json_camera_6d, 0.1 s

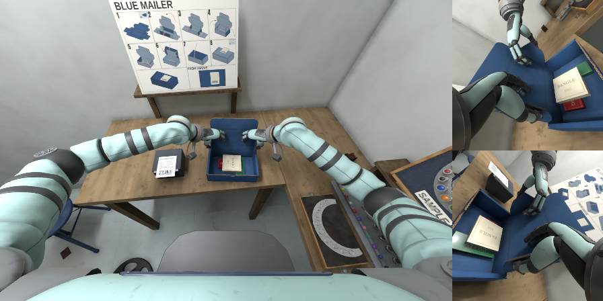R 103 -26 660, -6 38 92, -86 -49 14, 45, tips 13 11 104, 18 68 105, 4 69 106. L -44 -29 662, 8 38 92, -88 46 -12, 45, tips 12 -11 105, 17 -68 105, 3 -68 105. Base. Head 0 52. Camera 660, 0 -59 -81
{"right": {"position": [0.103, -0.026, 0.660], "rotation": [-0.508, 0.785, -0.355, -0.859, -0.491, 0.144], "gripper": 0.045, "thumb": [0.013, 0.011, 0.104], "index": [0.018, 0.068, 0.105], "middle": [0.004, 0.069, 0.106]}, "left": {"position": [-0.044, -0.029, 0.662], "rotation": [0.465, 0.802, -0.375, -0.882, 0.457, -0.115], "gripper": 0.045, "thumb": [0.012, -0.011, 0.105], "index": [0.017, -0.068, 0.105], "middle": [0.003, -0.068, 0.105]}, "base": [0.000, 0.000, 0.000], "head": [0.001, 0.906]}

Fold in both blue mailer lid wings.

{"right": {"position": [0.095, -0.027, 0.661], "rotation": [-0.514, 0.782, -0.354, -0.856, -0.495, 0.150], "gripper": 0.042, "thumb": [0.015, 0.014, 0.104], "index": [0.018, 0.068, 0.105], "middle": [0.004, 0.069, 0.106]}, "left": {"position": [-0.035, -0.029, 0.663], "rotation": [0.469, 0.800, -0.374, -0.880, 0.460, -0.120], "gripper": 0.043, "thumb": [0.014, -0.013, 0.105], "index": [0.017, -0.068, 0.105], "middle": [0.004, -0.068, 0.105]}, "base": [0.000, 0.000, 0.000], "head": [0.001, 0.906]}
